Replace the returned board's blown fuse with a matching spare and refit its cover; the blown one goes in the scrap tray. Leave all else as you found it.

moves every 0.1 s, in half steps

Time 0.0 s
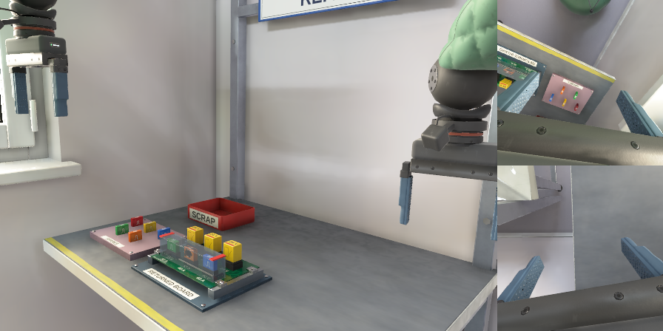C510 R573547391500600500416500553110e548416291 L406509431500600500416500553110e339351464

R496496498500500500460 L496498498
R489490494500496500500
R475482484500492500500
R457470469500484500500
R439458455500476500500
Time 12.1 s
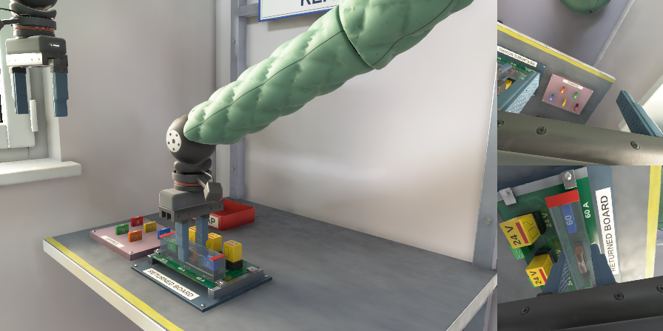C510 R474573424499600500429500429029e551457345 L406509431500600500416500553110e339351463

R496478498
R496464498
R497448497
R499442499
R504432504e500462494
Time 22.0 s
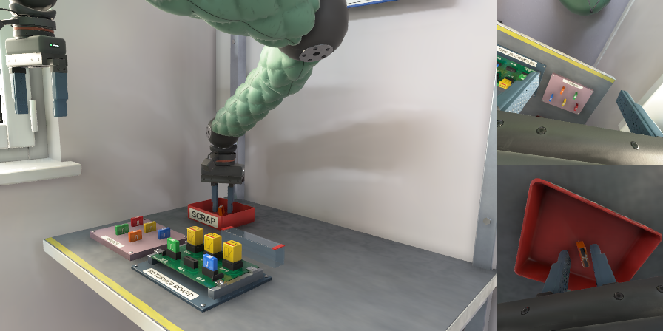C510 R483578513500600500402500518029e519469403 L405509431500600500415500553110e340351463

R499456496
R492430491500506500500e503468503
R483416483500512500500
R463418464500518500500
R444440440500522500500
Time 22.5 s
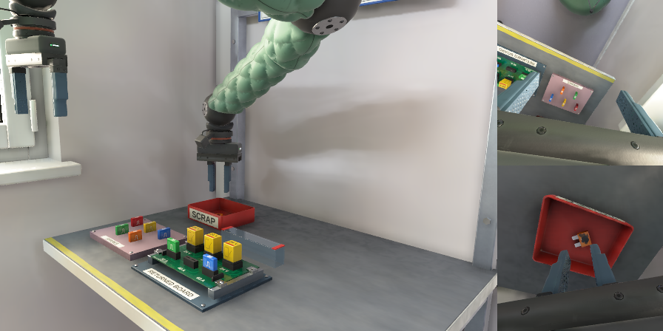C510 R479561509500600500403500525029e523459399 L405509431500600500416500553110e340351463

R431462425500526500500e515478484
R425480422500526500500e511484488 Le502514514
R424494420499524501500e508494491
R423498419499524501500e506498495
R423500416497524500500e503504495
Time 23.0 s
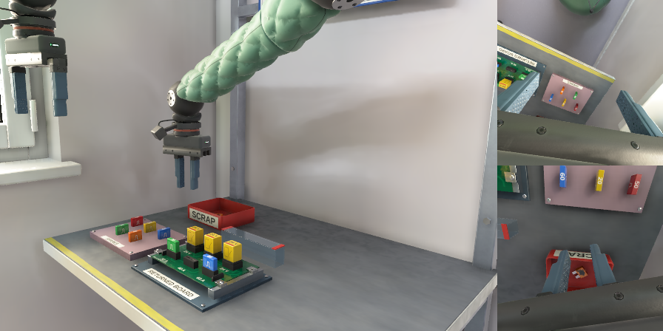C510 R460556489500600500412500547029e528452394 L405509431500600500415500553110e340351463

R424500418500524500500e500508500
R421506417500526500500e499510501
R423514419499526501500e494516508
R431530428499524501500
R441542437500520500500
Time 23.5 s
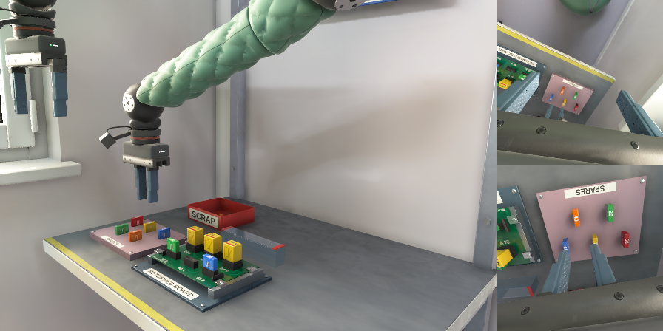C510 R441560468500600500425500566029e528453393 L405509431500600500416500554110e340351463

R457544455500514500500
R476536476500508500500
R491520490
hold
hold
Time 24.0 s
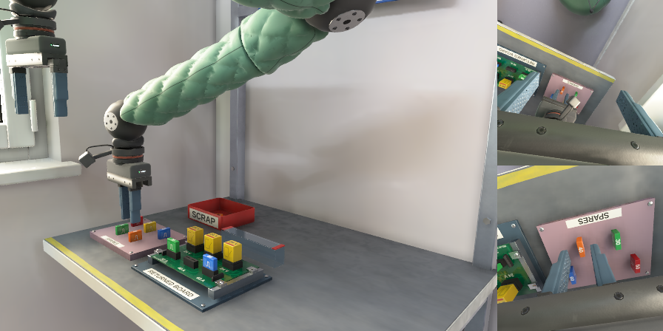C510 R435568462500600500430500571029e527460395 L406509431500600500415500553110e340351463

R499498499
hold
R499498499
hold
R500498497
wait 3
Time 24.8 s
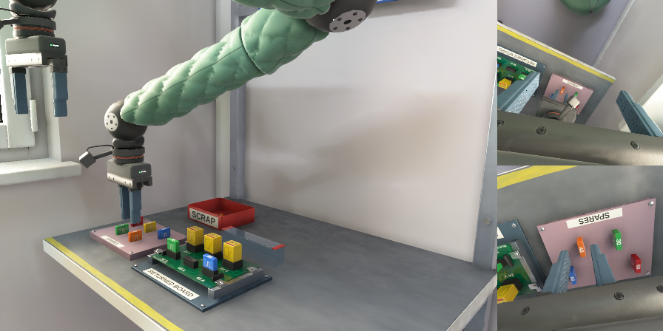C510 R435568462500600500429500571029e527460394 L405509431500600500415500553110e340351463

R503510503500500500495
R507526507e494520505
R507536505e491526508
R504534504500502500500e493526507
R501532501e494524505
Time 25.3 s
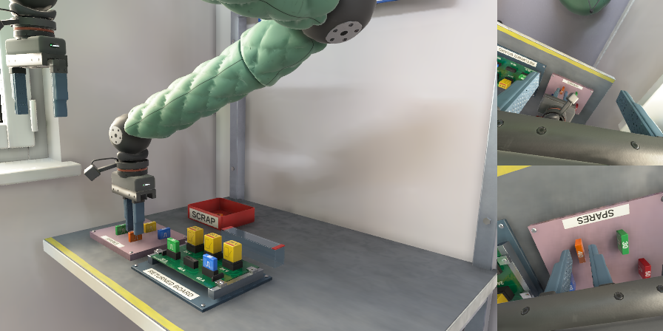C510 R437576463500600500430500572024e526464395 L406509431500600500416500553110e340351463

R500522500500500500500
R497514497
hold
hold
R500496497500500500475
hold
